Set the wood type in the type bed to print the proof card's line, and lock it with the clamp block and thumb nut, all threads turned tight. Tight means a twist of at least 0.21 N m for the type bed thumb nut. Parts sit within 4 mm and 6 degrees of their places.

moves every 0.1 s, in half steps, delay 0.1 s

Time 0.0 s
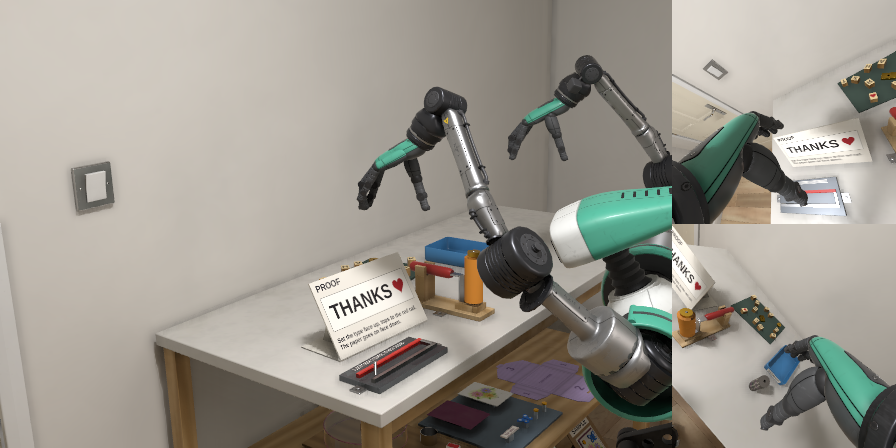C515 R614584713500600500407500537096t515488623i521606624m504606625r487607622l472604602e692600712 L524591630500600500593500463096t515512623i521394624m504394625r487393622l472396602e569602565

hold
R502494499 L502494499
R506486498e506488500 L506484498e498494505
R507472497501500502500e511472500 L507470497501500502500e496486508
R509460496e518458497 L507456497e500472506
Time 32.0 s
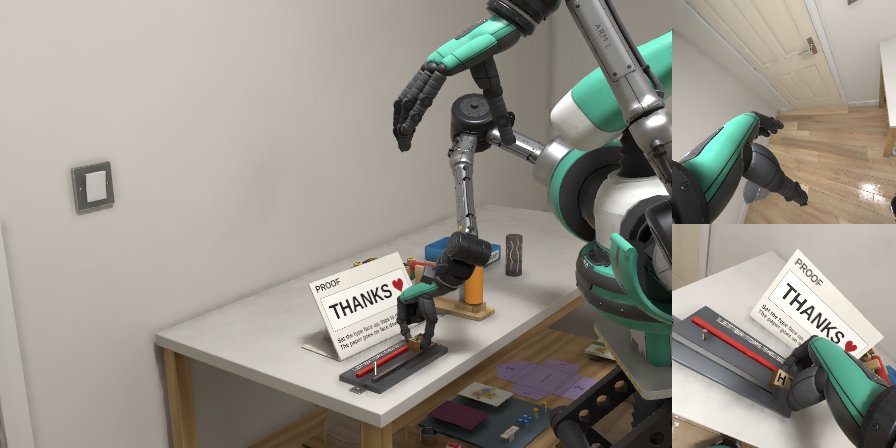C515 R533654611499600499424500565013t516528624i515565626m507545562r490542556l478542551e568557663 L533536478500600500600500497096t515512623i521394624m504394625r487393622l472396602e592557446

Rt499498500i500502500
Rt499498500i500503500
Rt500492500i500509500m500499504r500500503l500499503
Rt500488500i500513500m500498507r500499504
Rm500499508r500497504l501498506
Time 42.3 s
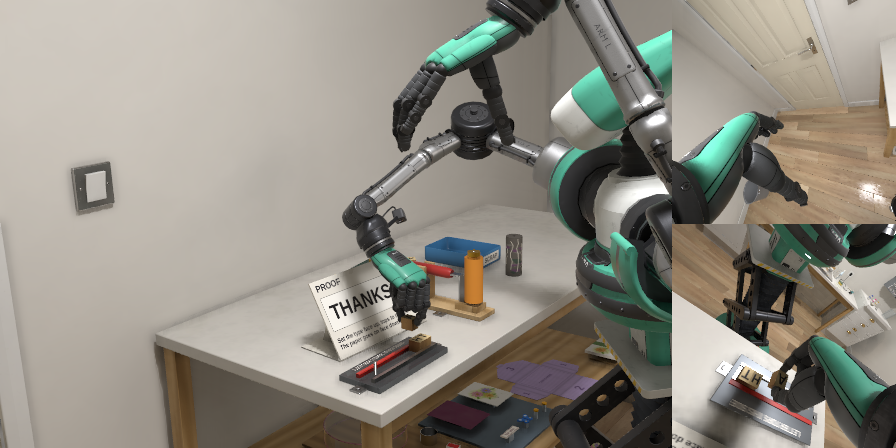C515 R529642605500600500575500434012t515526624i515562625m507545563r490542556l478542551e568562666 L532536478500600500600500497096t515512623i521394624m504394625r487393622l472396602e592557446

hold
R500500500
hold
hold
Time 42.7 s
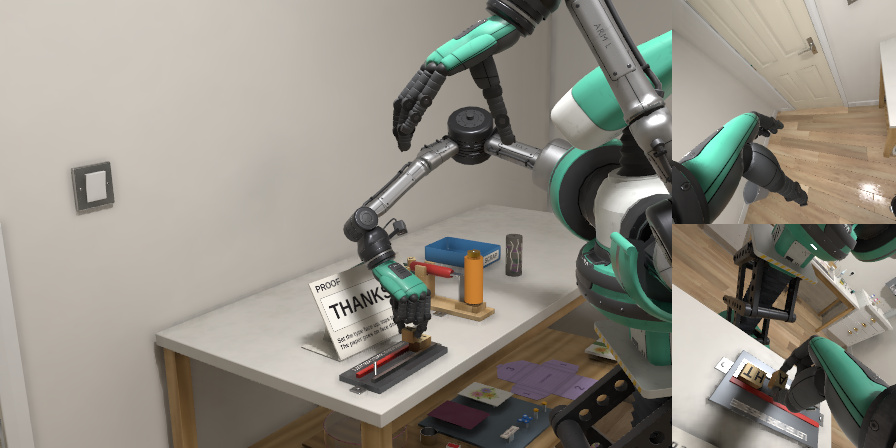C515 R529647605499600499575500434012t515526624i515562625m507545563r490542556l478542551e567564666 L533536478500600500600500497096t515512623i521394624m504394625r487393622l472396602e592557446

hold
R497506503
R494514502501502502500
R496522501
R498524501
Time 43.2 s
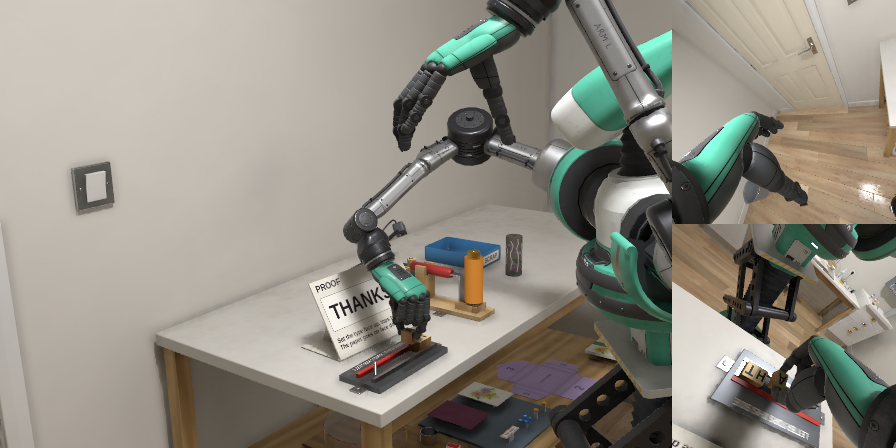C515 R529648606499600500575500434012t515526624i515562625m507545563r490542556l478542551e567565665 L533536478500600500600500497096t515512623i521394624m504394625r487393622l472396602e592557446

R503522503
R505518506
R507512508
R507508508
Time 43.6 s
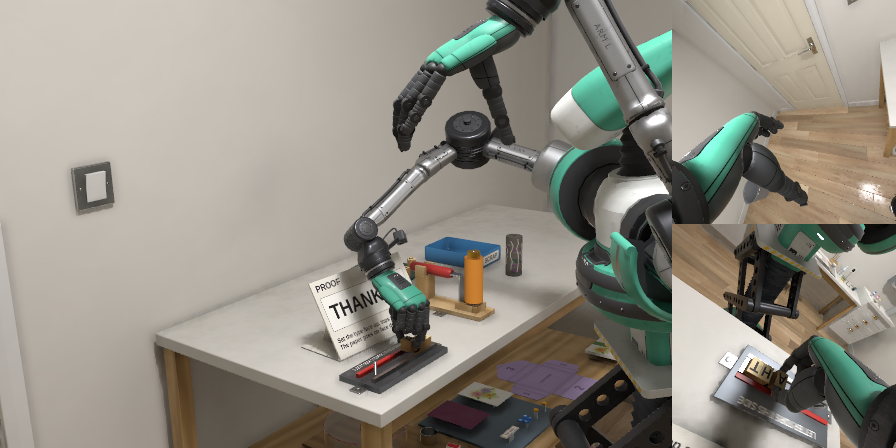C515 R529652606499600500575501434012t515526624i515562625m507545563r490542556l478542551e566566665 L533536478500600500600500497096t515512623i521394624m504394625r487393622l472396602e592557446

R504506505
hold
hold
R501502502
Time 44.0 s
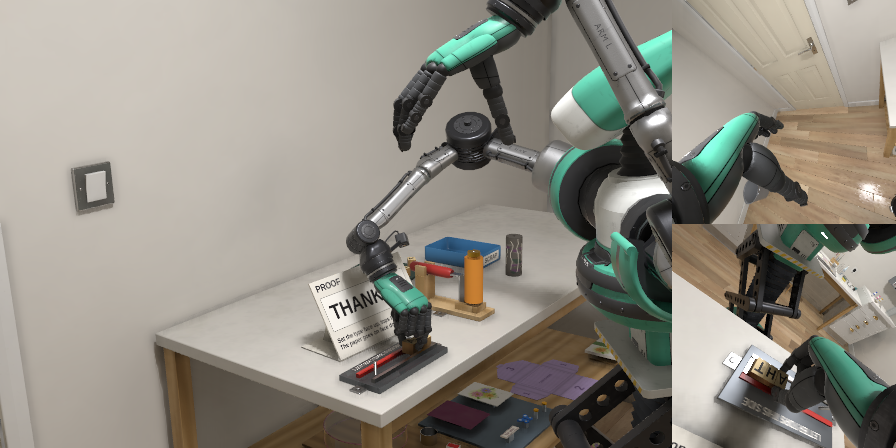C515 R530654607499600500575501434012t515527624i515562625m507545563r490542556l478542551e567567666 L533536478500600500600500497096t515512623i521394624m504394625r487393622l472396602e592557446

hold
hold
Rt504518495i503484495r500501500
Rt502509498i501492498
Rt499500500i500499500r500499500
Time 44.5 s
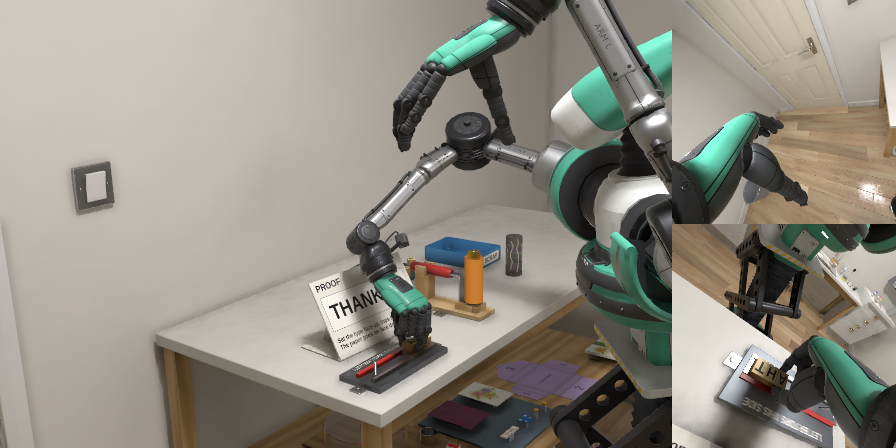C515 R530654607499600500575501434012t515527624i515562625m507545563r490542556l478542551e567567666 L533536478500600500600500497096t515512623i521394624m504394625r487393622l472396602e592557446

Rt500499500i500501500r500499500
Rt500498500
Rt501498500i500501500
Rt501497500i500502500
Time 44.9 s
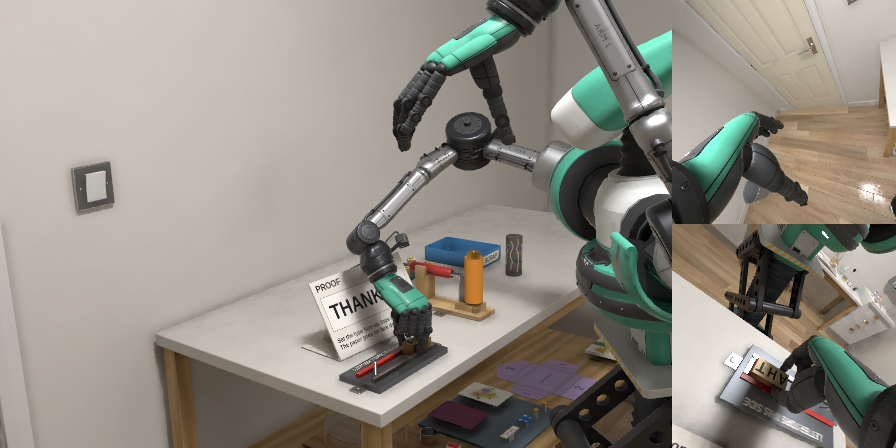C515 R530654607499600500575501434015t514525624i515564626m507545563r490542556l478542551e567567666 L533536478500600500600500497096t515512623i521394624m504394625r487393622l472396602e592557446

Rt500492500i499511499m500500502r500500503l501498502
Rt500488500i500516499m499499507r500499504l500499503
Rt500491500i500513500m499499509r500499507l500498506
Rt500496500l500499504
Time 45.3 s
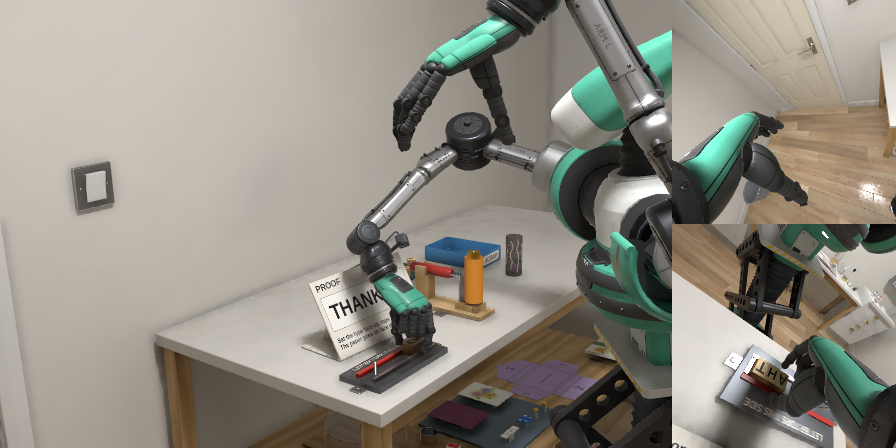C515 R530654607499600500575501434030t515515624i515577625m506544568r490541559l478540554e567567666 L533536478500600500600500497096t515512623i521394624m504394625r487393622l472396602e592557446

Rm500500504r500499504
Rm500500502r500500502l501500502
R500488500m500500502r500500502
R500472500e504484499
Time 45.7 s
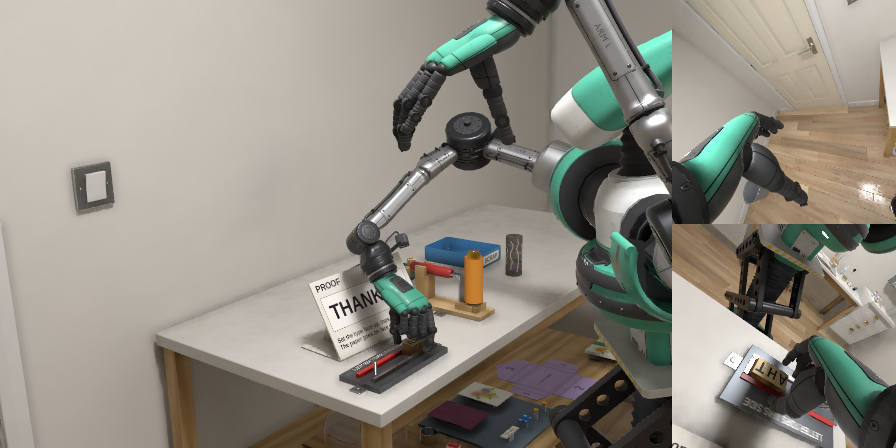C515 R530654607499600500575501434034t515513624i515580626m506543573r490540564l479539558e567567666 L533536478500600500600500497096t515512623i521394624m504394625r487393622l472396602e592557446

R500446500l500500501e515472505
R500420503500502500500l500500501e524462509
R496398514500508500500
R491380529500518500500
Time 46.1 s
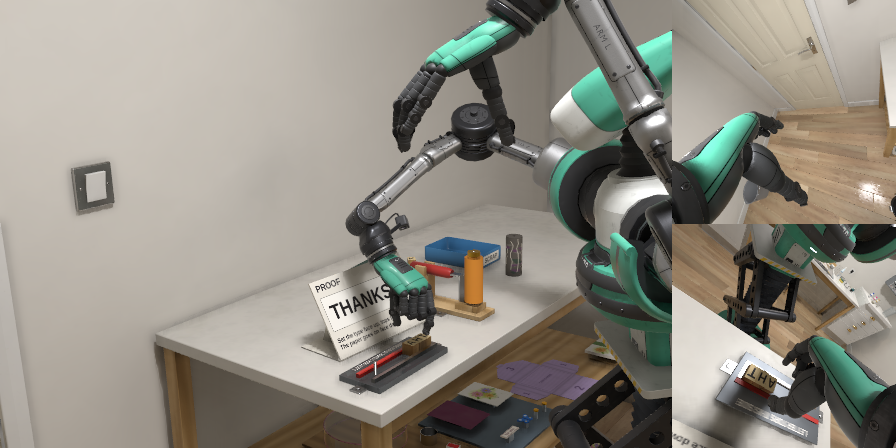C515 R530642607498600500574501433034t515513624i515580626m506543574r490541566l479539559e569562667 L532536478500600500600500497096t515512623i521394624m504394625r487393622l472396602e592557446

R485380550500530500500
R481388570500542500500
R474408589502554499500
R469428601500562497500
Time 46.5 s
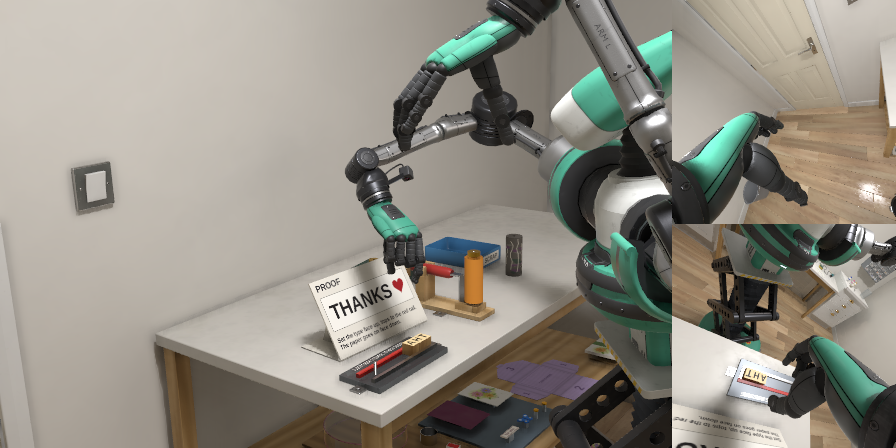C515 R526619618498600500557501418034t515513624i515580626m506543574r490540566l479539559e580556674 L533536478500600500600500497096t515512623i521394624m504394625r487393622l472396602e592557446

R466450610500568497500
R464468614500572500500
R466486618502574499500
R464498620502574499500
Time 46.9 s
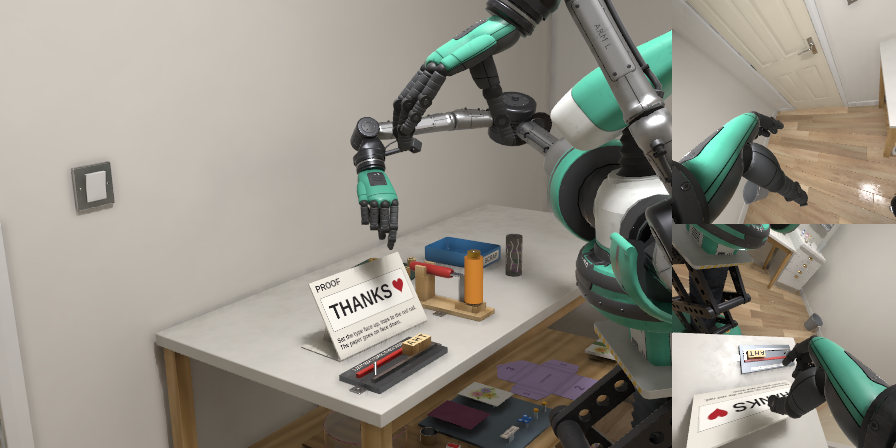C515 R519609640499600500513500401034t515513624i515580626m506543574r490541566l479539559e592558682 L533536478500600500600500497096t515512623i521394624m504394625r487393622l472396602e592557446

R464508620502572499500
R463516618501572502500
R463526618501572502500
R464534617501572502500
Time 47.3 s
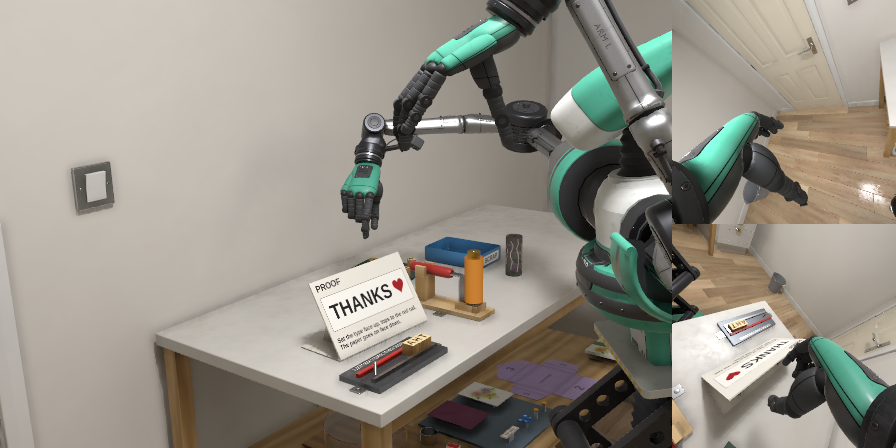C515 R512611664500600500463500407034t515513624i515580626m506543574r490540566l479539559e600563687 L533536478500600500600500497096t515512623i521394624m504394625r487393622l472396602e592557446

R466540615501572502500
R464546614501572502500
R463552612503570500500
R465558611503568500500
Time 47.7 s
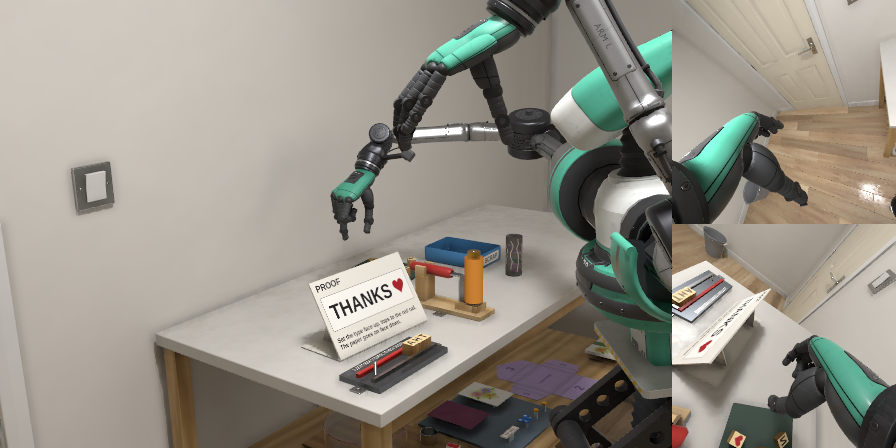C515 R505620687500600499423499436034t515513624i515580626m506543574r490540566l479539559e603568689 L533536478500600500600500497096t515512623i521394624m504394625r487393622l472396602e592557446

R466566607503566500500
R468576603501562502500
R470580590501556502500
R476580572504546502500
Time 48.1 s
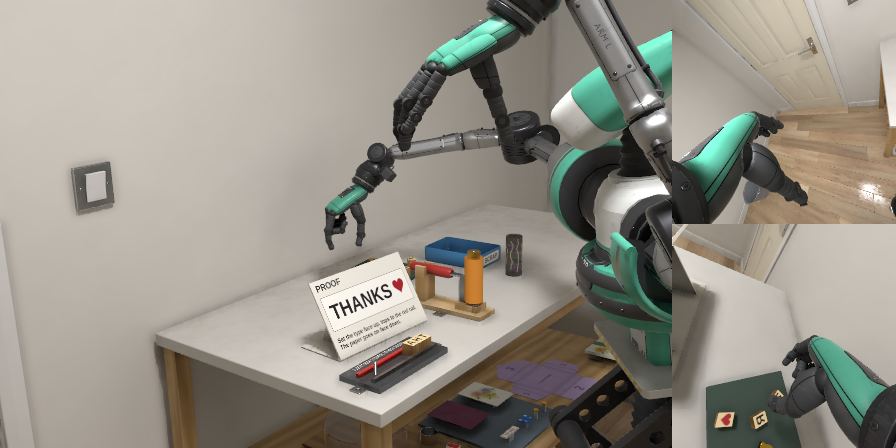C515 R498633708500600499403500475034t515513624i515580626m506543574r490541566l479539559e598569688 L533536478500600500600500497096t515512623i521394624m504394625r487393622l472396602e592557446

R483572550504532502500
R490560528504518502500
R494540511501508502500
R497520503
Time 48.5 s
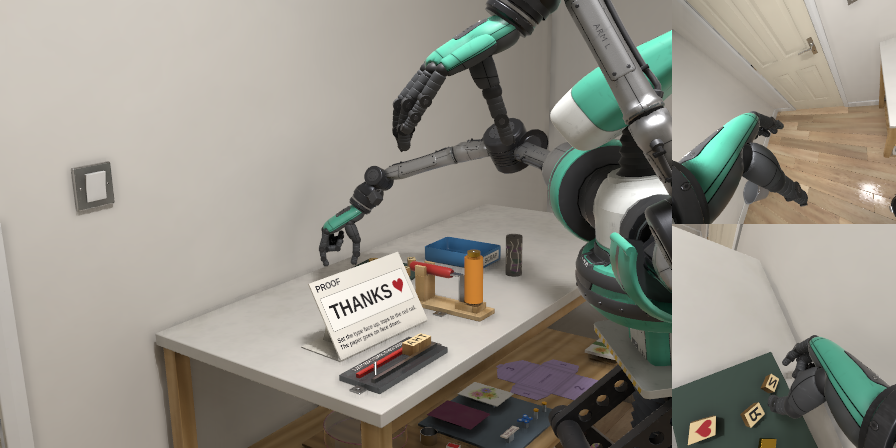C515 R495646718500600500400500496034t515513624i515580626m506543574r490540566l479539559e592574686 L533536478500600500600500497096t515512623i521394624m504394625r487393622l472396602e592557446

hold
hold
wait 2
R498512501t500505500i500495500
R500522503
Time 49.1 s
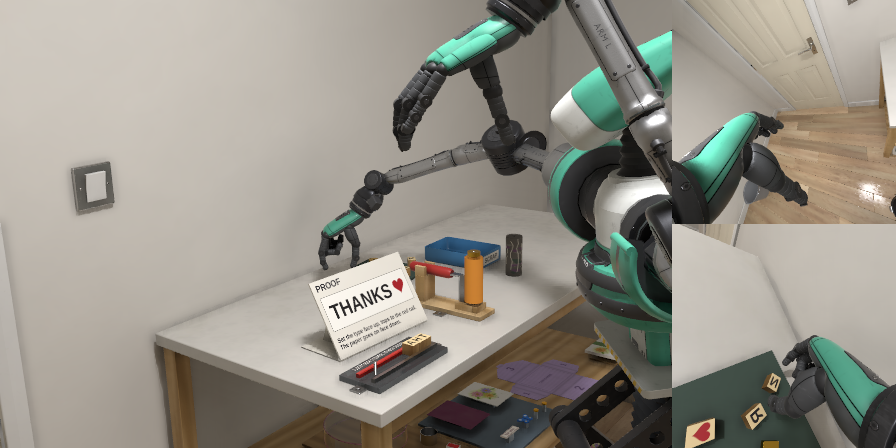C515 R495648718499600500400499496034t515513624i515580626m506543574r490540566l479539559e591575686 L533536478500600500600500497096t515512623i521394624m504394625r487393622l472396602e592557446

R500530503t500505500i500495500
R498526501t500504500i500494500
R499520498t500504500i500494500
R500512500t500504500i500494500
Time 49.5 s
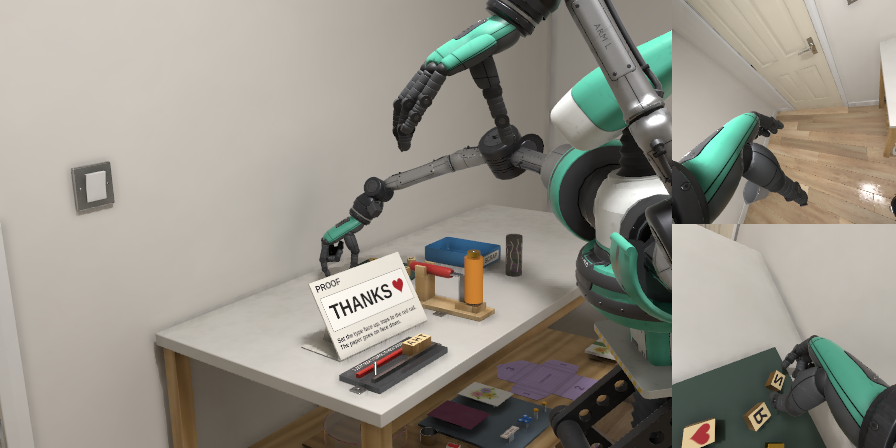C515 R495652718500600500400500496026t515518624i515575626m506543574r490540566l479539559e589577686 L533536478500600500600500497096t515512623i521394624m504394625r487393622l472396602e592557446

Rt500504500i500494500
Rt500504500i500494500
Rt500504500i500494500
Rt500504500i500494500
